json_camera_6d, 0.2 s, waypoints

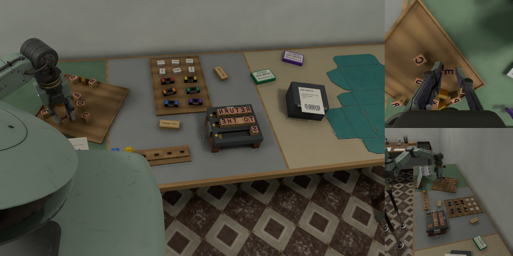R -411 -41 1027, -7 60 80, -81 43 -40, 31. Base. Camera 865, 7 -60 -80
{"arm": {"position": [-0.411, -0.041, 1.027], "rotation": [0.582, 0.674, -0.456, -0.810, 0.432, -0.396], "gripper": 0.031}, "base": [0.000, 0.000, 0.000]}

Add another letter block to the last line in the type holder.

{"arm": {"position": [-0.411, -0.040, 1.029], "rotation": [0.581, 0.674, -0.456, -0.811, 0.432, -0.395], "gripper": 0.019}, "base": [0.000, 0.000, 0.000]}
